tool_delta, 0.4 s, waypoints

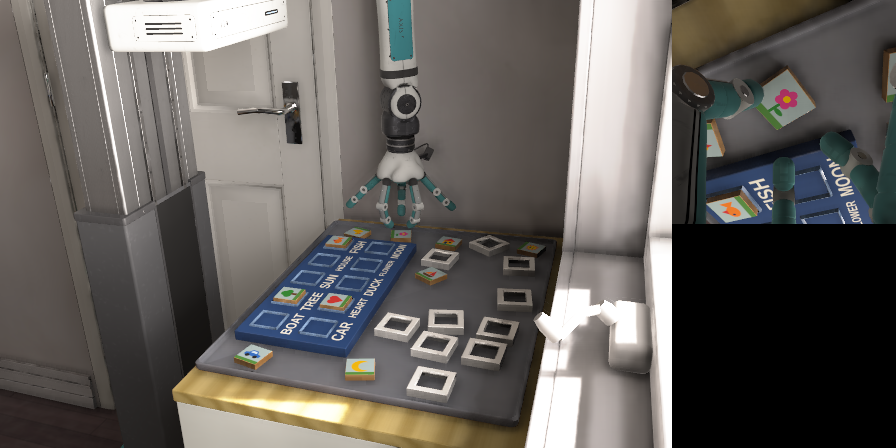R 108 553 1394, -2 100 -1, -12 -1 -99, 57, tips 0 -36 146, 109 -35 133, 22 29 146, -22 29 147, -113 -37 129. Camera 612, -2 37 93, 100 6 0

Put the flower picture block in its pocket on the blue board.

R500499539501501500501t500500501i504499496m500500501r500500500l500500500
